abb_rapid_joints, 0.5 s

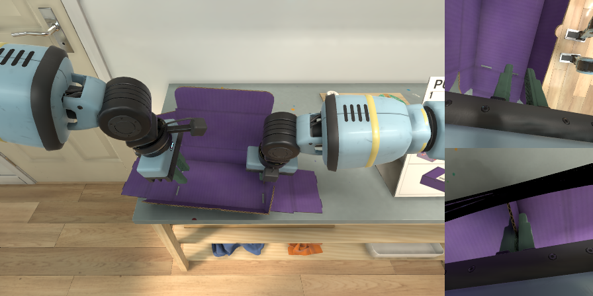R joints 112 28 -109 102 70 -70 87, 508 -115 24, 22 -2 -98, -11 -99 0, 2. L joints 131 34 -116 116 91 -55 -17, 454 89 118, 11 -24 -96, -99 9 -13, 20. Torso joints 423. Base. Head 0 50. Camera 181 -1 527, 65 0 -76, 0 -100 0
T_ROB_R: MoveAbsJ [111.8,28.0,-108.6,102.2,69.6,-69.8,86.9], vmax, fine, tool0;
T_ROB_R: g_MoveTo 2.4;
T_ROB_L: MoveAbsJ [130.6,34.1,-115.5,115.6,91.5,-54.6,-16.8], vmax, fine, tool0;
T_ROB_L: g_MoveTo 20.4;
Set_torso [422.7];
Set_base [0.0,0.0,0.0];
Set_head [0.1,49.8];

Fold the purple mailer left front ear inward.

T_ROB_R: MoveAbsJ [110.8,27.7,-109.1,101.3,69.7,-69.1,86.3], vmax, fine, tool0;
T_ROB_R: g_MoveTo 3.1;
T_ROB_L: MoveAbsJ [126.7,49.8,-123.9,133.7,64.4,-53.3,-6.3], vmax, fine, tool0;
T_ROB_L: g_MoveTo 7.4;
Set_base [-0.1,0.0,0.0];
